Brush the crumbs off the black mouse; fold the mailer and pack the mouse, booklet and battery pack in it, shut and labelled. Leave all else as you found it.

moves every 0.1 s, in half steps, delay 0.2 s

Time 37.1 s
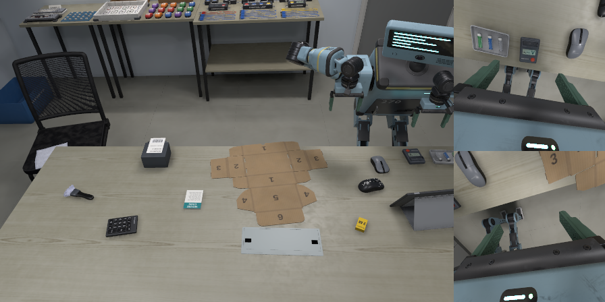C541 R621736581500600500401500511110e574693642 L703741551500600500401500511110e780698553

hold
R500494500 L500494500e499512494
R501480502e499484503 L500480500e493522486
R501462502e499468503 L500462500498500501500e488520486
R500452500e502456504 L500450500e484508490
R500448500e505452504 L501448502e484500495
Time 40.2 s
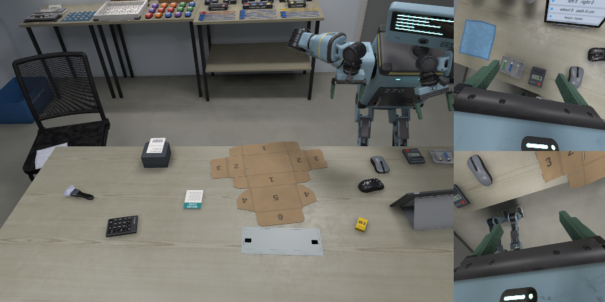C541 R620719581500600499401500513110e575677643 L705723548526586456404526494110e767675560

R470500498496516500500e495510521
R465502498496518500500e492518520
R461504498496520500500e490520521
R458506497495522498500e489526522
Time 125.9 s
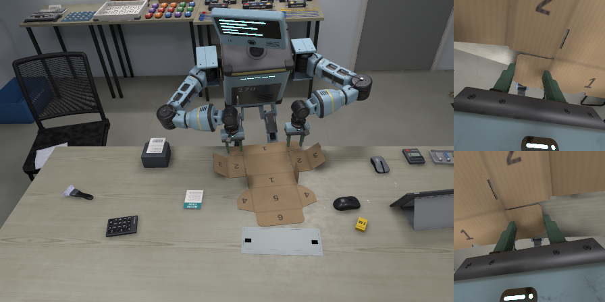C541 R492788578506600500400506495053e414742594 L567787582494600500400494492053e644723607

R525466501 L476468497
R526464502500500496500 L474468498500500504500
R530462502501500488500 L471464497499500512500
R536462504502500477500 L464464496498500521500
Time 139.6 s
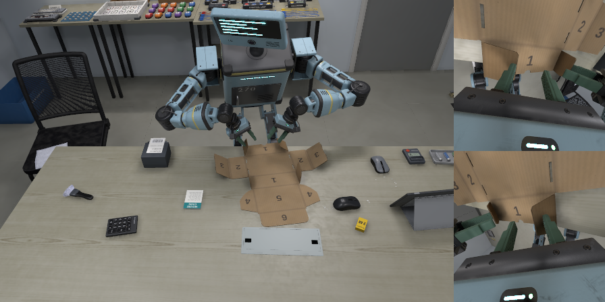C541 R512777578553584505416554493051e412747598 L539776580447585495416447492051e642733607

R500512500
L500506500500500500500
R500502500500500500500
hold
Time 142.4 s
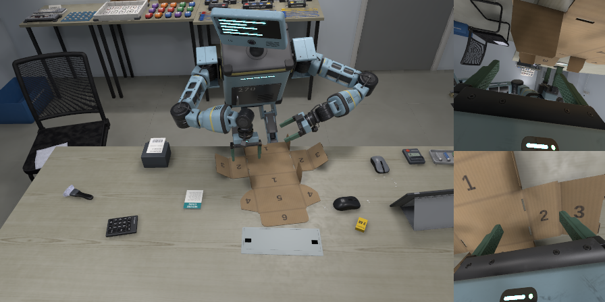C541 R505776547499600491400498491110e435731580 L552768581411544492508499400110e661736634

R500544500 L501566502500500500500e494524501
R500522500 L498534501
hold
hold
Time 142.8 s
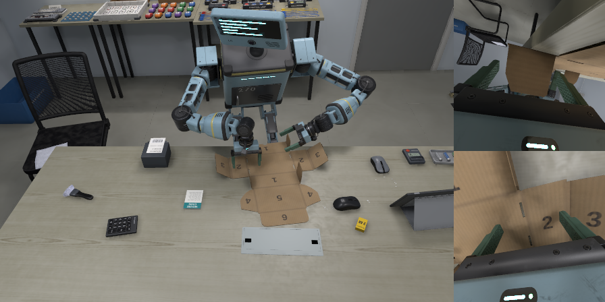C541 R505786547499600491400498491110e435736581 L552782581411544491510500400110e659742636

hold
R503512501 L511498495
R505526502500502500500 L518496486
R505534502 L514498484
R503534501 L506500486
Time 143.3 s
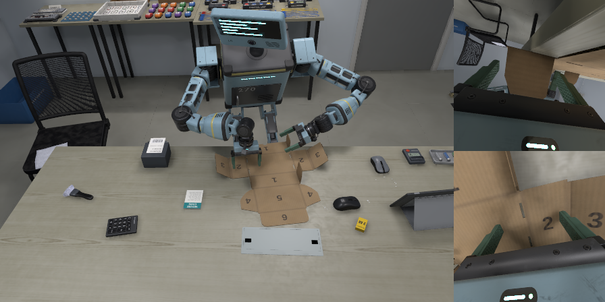C541 R505787547499600491400498491110e435737581 L553782581411544491510500400110e659742636

R500534500 L503502485
R498534501 L502500479
L502488474500500504500
L504474469498498510500
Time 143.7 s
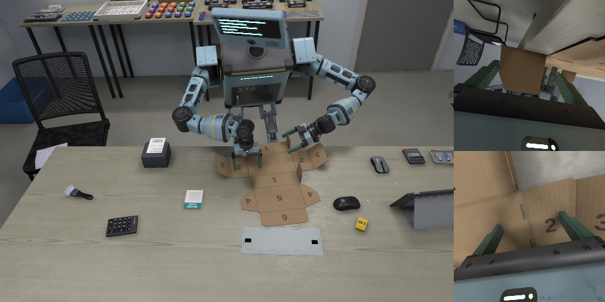C541 R506790547501600490400500491108e435739582 L555782578411544491510500400110e659742635

L506468459497498513500
R499534503 L505464453497498515500
L507468447499498516500
L507474444499498516500
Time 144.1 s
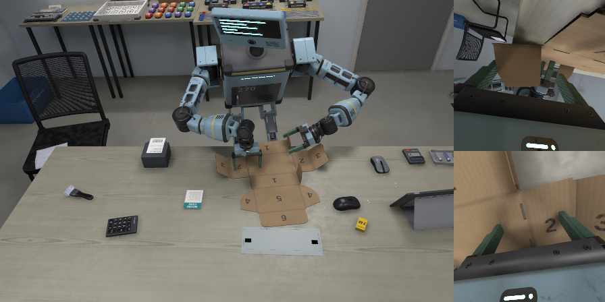C541 R506790547501600490400500493108e435739581 L555777574408539492509501400110e658743634

L507484440500498518500
L508494437501496515500
L508506442501496511500
R497534504500496504500 L507514447501498506500
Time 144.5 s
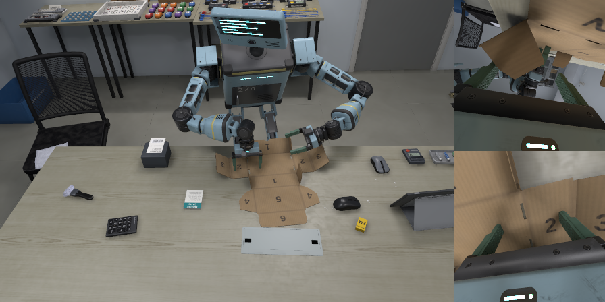C541 R506790547501599490400500493109e435739581 L556770564404526493509503400110e655747630

R497532504490496503500 L504520455
R497532504480496501500 L505522461e485502481
R497532504473496500500 L504522469
R497532504471496501500 L504520473
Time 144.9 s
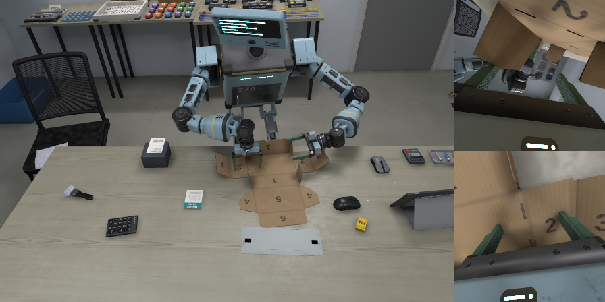C541 R506790547501599486400500493109e435739582 L557769554402520493509508401110e649751625

R497532504470496499500
R497530504471496501500 L500508491
R497532504483496502500 L502478483497498495500
R498534505 L505454466498498492500
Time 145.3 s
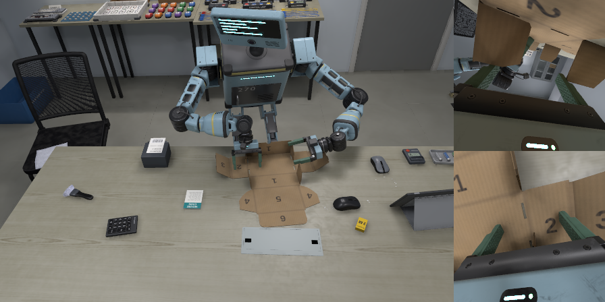C541 R506789547502593464400500493109e430740584 L558770550402520493509507401109e647751622

L506468450496500488500
L506508438495500482500
L507542431494500480500
L508560433493500479500
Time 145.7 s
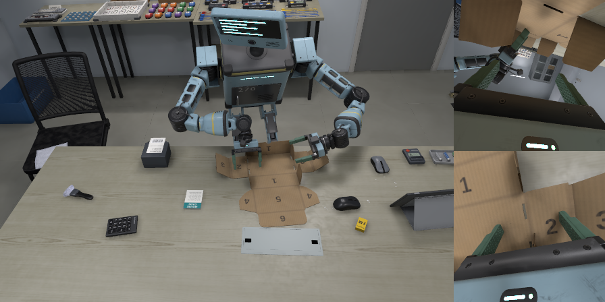C541 R506789547503591458400500492109e429740584 L558764543403525492510505401110e646747617

L506576445498500479500
L506578459501500479500
L504552478
L503518492500500496500
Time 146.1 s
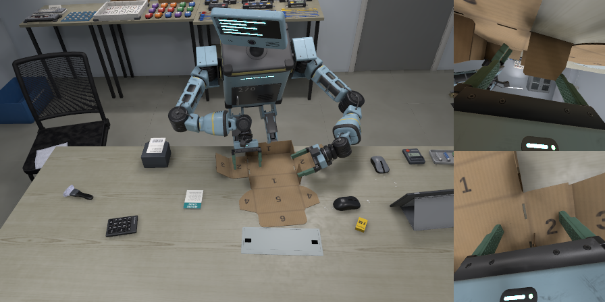C541 R506789547503591458400500492109e430740584 L560776530408539491510500400110e637747608

hold
hold
L499502498
hold
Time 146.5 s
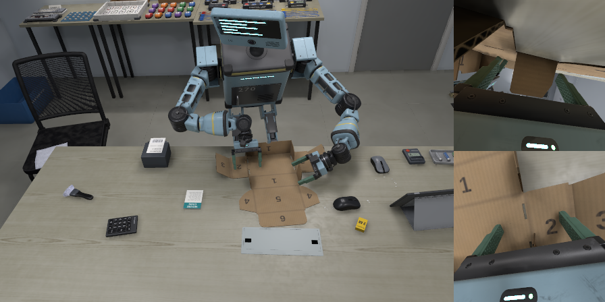C541 R506789547503591458400500492109e429740584 L560782528410544491510500400110e633747605

L498502496
L498502496
L498502496
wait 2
L495500507500506500500
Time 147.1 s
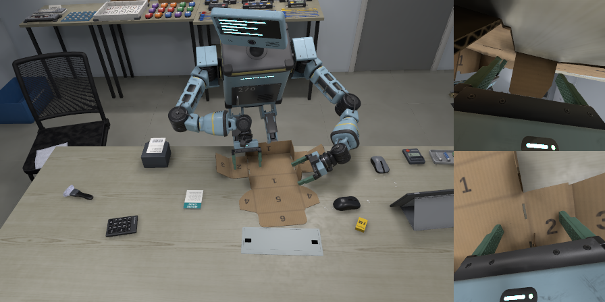C541 R506789547503591458400500492109e429740584 L560782527411544491510500400110e633747605

L490498516500510500500
L491498518
L496498518
L499488521500500504500e521494514
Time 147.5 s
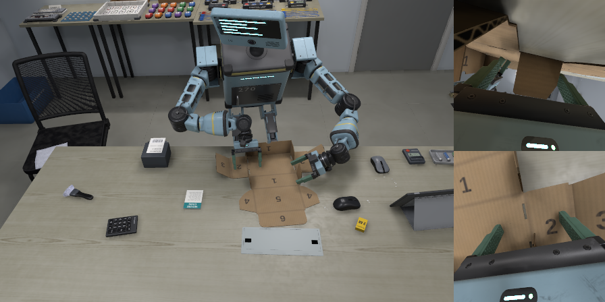C541 R506789547503591458400500492109e429740584 L558782530410544495505500400110e633747605

L498474526500502509500
L496464531505502513500
L494458537508500516500
L495458543511500517500
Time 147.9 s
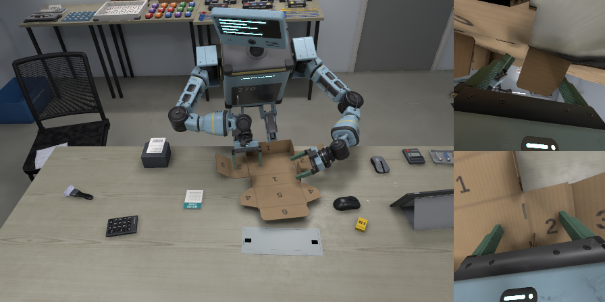C541 R507789547504591459400500490109e429740584 L558778534409540495505500400110e637746608

L494462550512500519500
L494470555515500519500
L495482556515500517500
L494494555515500512500
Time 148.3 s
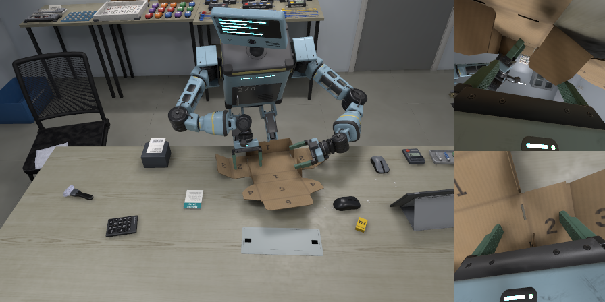C541 R507789547504591459401500489110e429740584 L558769543404528497506508400110e643747614

L494504550514500509500
L494514546512502505500
L495520539
L497522524
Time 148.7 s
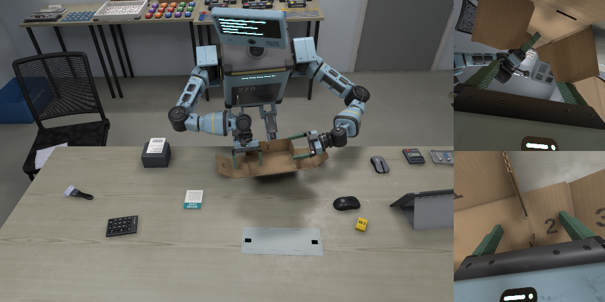C541 R507789547504591459401500489110e429740584 L557765554402520497506513401110e649748622

L498520510
hold
hold
L497520506
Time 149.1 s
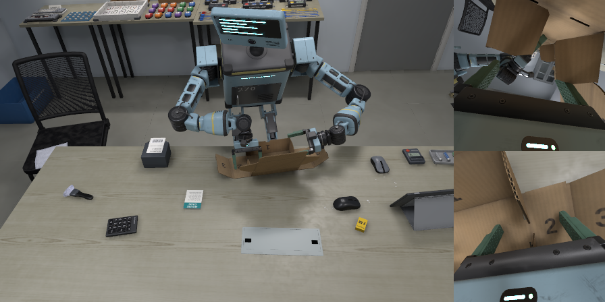C541 R507789547504591459401500489110e429740584 L557765558402520498505513401110e651748625

L497520513
L496522518
L495522521
L496522522e509496509
L496520522
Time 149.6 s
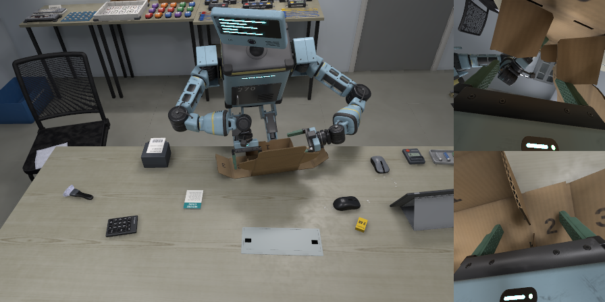C541 R507789547504591459401500489110e429740584 L557766560402520498505513401110e652748627

L496520522
L495518521
L496516518
L497514513
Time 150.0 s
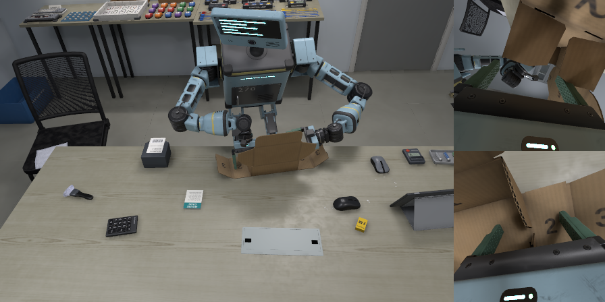C541 R507789547504591459401500489110e429740584 L556767565402520498505514401109e654748629

L498510505
L498508501
hold
hold
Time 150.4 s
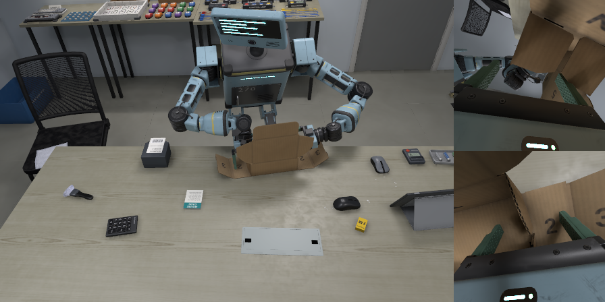C541 R507789547504591459401500489110e429740584 L556769568402520498505516401110e655748631

R495532503496502502460 L501506493
R497532504496500502460 L502506490
R497530504496500502460
R497532504496500502460 L499508494
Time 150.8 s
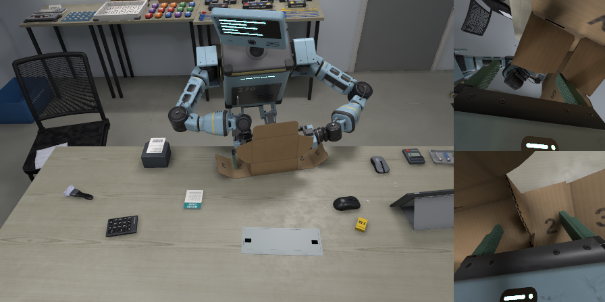C541 R507789547504591459401500489110e429740584 L556769568402520499505516401109e655748631

R497532504496500500460
R495530503496500500460 L500508496
R496524502498500501460
R499520503500500500462
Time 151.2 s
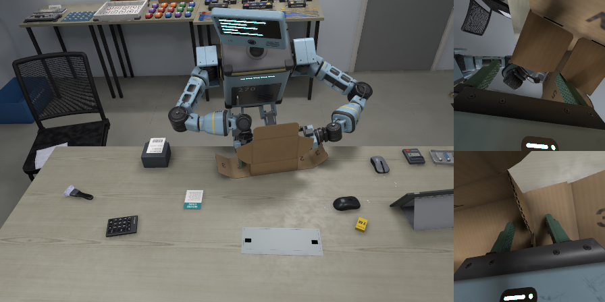C541 R507789548504591458401500489053e429740584 L556768567402520499505516401109e655748631

R496518502
hold
R496522500
R496524500
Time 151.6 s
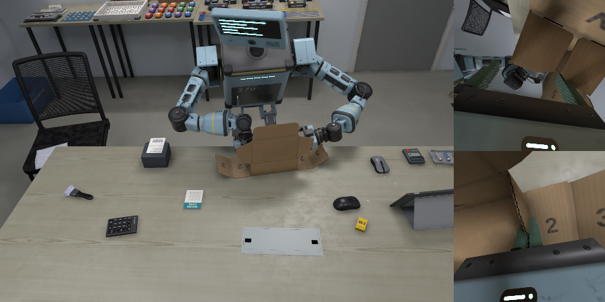C541 R507789548504592460401500489003e430740584 L556769567402520499504516401109e654748631

hold
hold
L528484501495508491460
L557462506486516482460
L573462510476526472460
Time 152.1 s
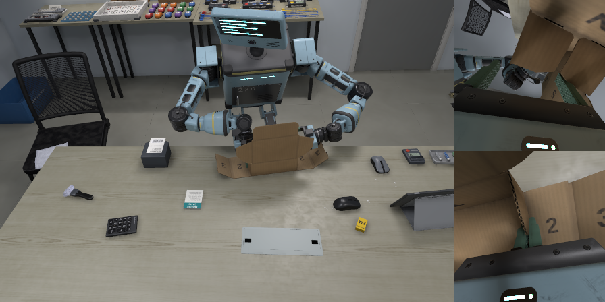C541 R507789548505591460401500489003e430740584 L556768567402521499504516401109e654748631

L576480512468536465460
L577492505465540462460
L573500498465540462460
L562506493465540462468e495464473
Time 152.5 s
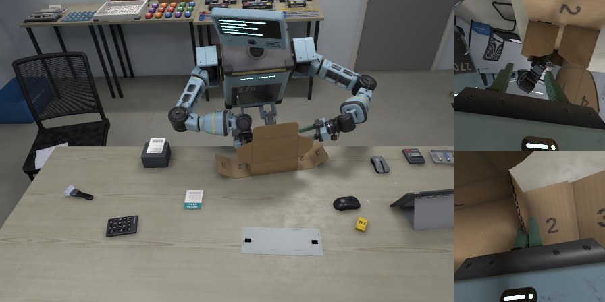C541 R507789548505591460401500489003e429740584 L572762570410542513484497401053e658739631

L552510487464540460500e492468471
L547514482464540460500
L545516479464540460500
L546514476465540462500
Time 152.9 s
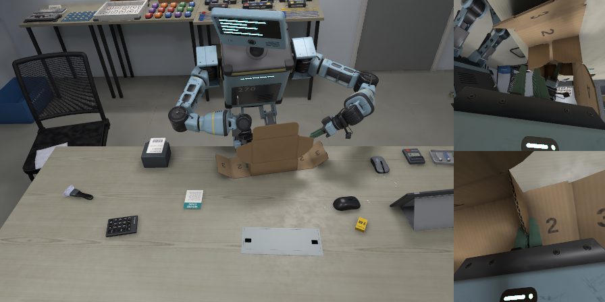C541 R507789548505591460401500489003e429740584 L585763568431570521453480414014e658731627

L547514473464540460500
L547514473465540462500
L547512473463540463500
L546510472462540461500
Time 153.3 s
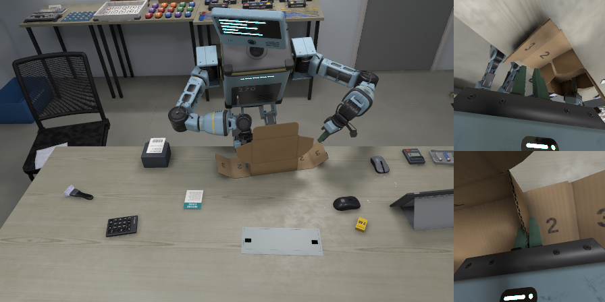C541 R507789548505591460401500489003e429740584 L595766563460590515425476439014e656728622

L546510472464538460500
L542514472465538462500
L536520475466538464500
L527546479475528473500
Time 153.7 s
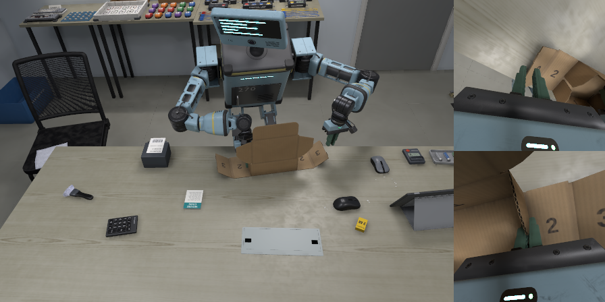C541 R507789548505591460401500489003e429740584 L605768558488599495406487469014e656725622

L521572485486514485500e505518513
L512590492493506495500e504520512
L497586495497502499500e496526502
L472556494
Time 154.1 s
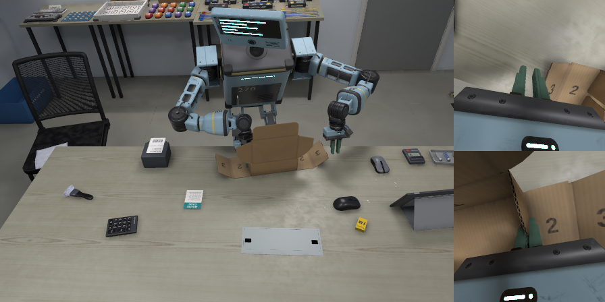C541 R507789548505591460401500489003e429740584 L610779554503598480401500487014e658727625

L453520493
L463502494
hold
hold
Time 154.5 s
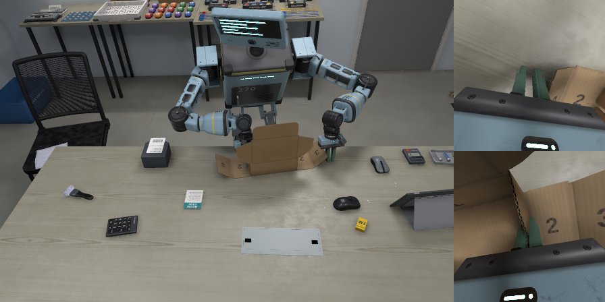C541 R507789548505591460401500489003e429740584 L604789553503598479401500487013e655732623

hold
L499502498500500500536
hold
hold
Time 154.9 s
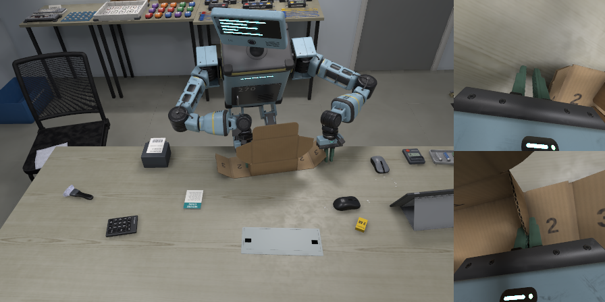C541 R507789548505591460401500489003e429740584 L604789553503598479401500487014e654732622

hold
hold
hold
L490500498495500498500
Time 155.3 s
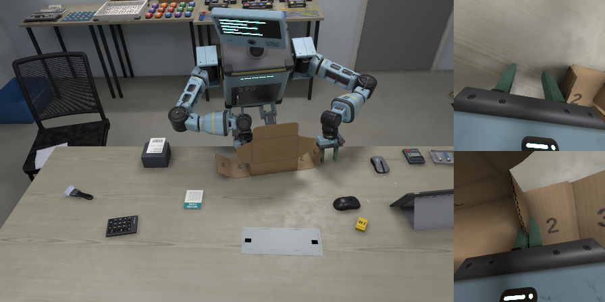C541 R507789548505591460401500489003e429740584 L604789553503598479401500487049e655732622

L475496495483500498500
L463494494476500497500
L463492494470500495500
L470484495476500497500
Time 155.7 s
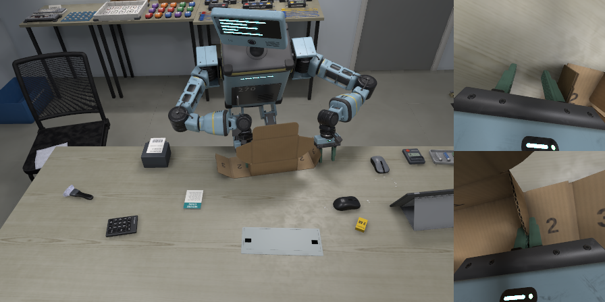C541 R507789548505591460401500489003e429740584 L601788552504596471401500487049e655733622

L482470496487500497500
L487460496
L485456497
L479456495
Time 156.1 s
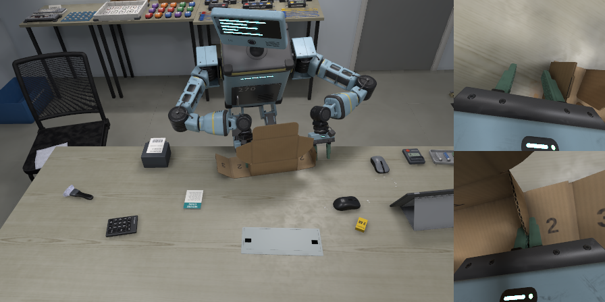C541 R507789548505591460401500489003e429740584 L595784552506591458401500487049e654733622

L474454493
L467456492
L460458492
L452462491
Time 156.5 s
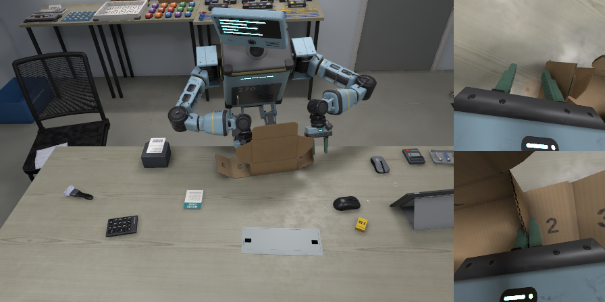C541 R507789548505591460401501489003e429740584 L591774551506591458401501487049e652730618

L447466489
L443474489e465484458
L440482488
L440494488
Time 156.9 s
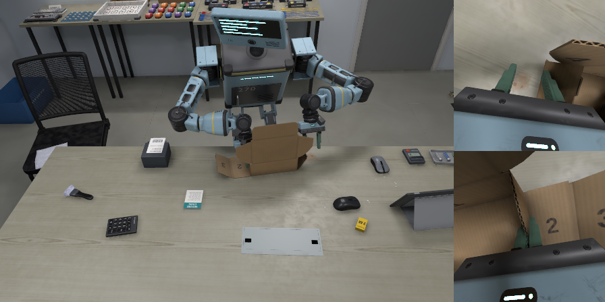C541 R507789548505591460401500489003e429740584 L580766550506591458401501487049e646728610

L440510488499500503500
L451526492
L465544493
R496524500 L478556496
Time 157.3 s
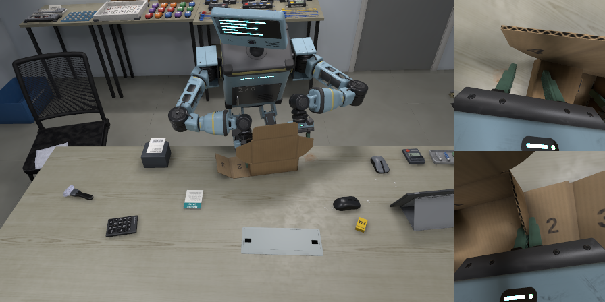C541 R507789548504591460401500489003e429740584 L568765548506591458401500487049e637727601

L492566497
L502566499
L507560501
L504542500
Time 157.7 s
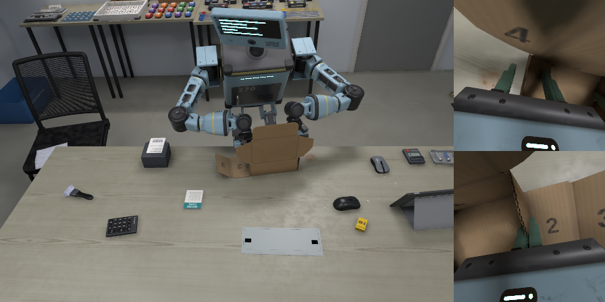C541 R507789548504591460401500489003e430740584 L564776548505590457401499487050e633732600

L504520498
hold
hold
L504506500
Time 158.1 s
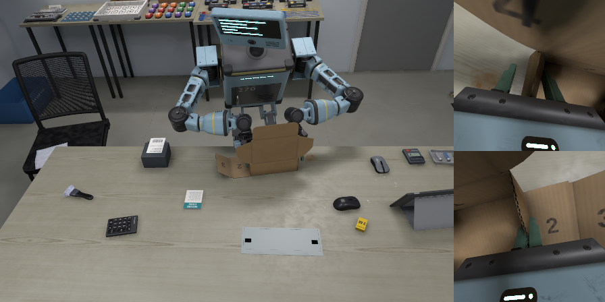C541 R507789548504591460401500489003e430740584 L564782548504590457401499487050e633736601

L504510500502500495466
L506514499503500489500
L511516499503500485500
L513516500502498483500
